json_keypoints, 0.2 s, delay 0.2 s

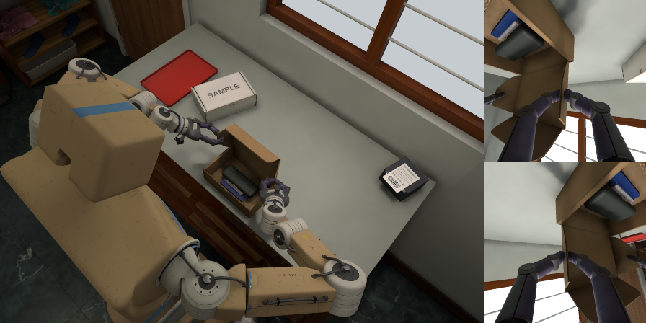R 457 -135 159, 67 47 -58, -51 85 10, 0, tips 0 -6 145, 0 7 146. L 460 123 161, 65 -48 -58, 54 84 -9, 0, tips 0 4 145, 0 -10 146. Base. Camera -52 -430 1227, 39 34 -85, 69 -73 2
{"right": {"points": [377.1, -191.2, 228.5, 462.4, -143.5, 158.2, 452.2, -126.5, 160.1], "thumb": [0.0, -5.9, 144.7], "index": [0.0, 7.4, 146.0]}, "left": {"points": [381.9, 181.6, 231.1, 465.9, 131.8, 160.5, 455.1, 115.1, 162.4], "thumb": [0.0, 3.5, 145.1], "index": [0.0, -9.8, 145.7]}, "base": [0.0, 0.0, 0.000]}

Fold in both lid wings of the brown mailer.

{"right": {"points": [360.2, -148.4, 225.3, 454.9, -120.2, 156.5, 450.3, -101.2, 160.9], "thumb": [0.0, 11.3, 135.0], "index": [0.0, -18.2, 131.3]}, "left": {"points": [363.5, 137.8, 227.1, 457.8, 107.4, 158.7, 452.8, 88.5, 163.1], "thumb": [0.0, -14.0, 135.4], "index": [0.0, 15.5, 131.5]}}
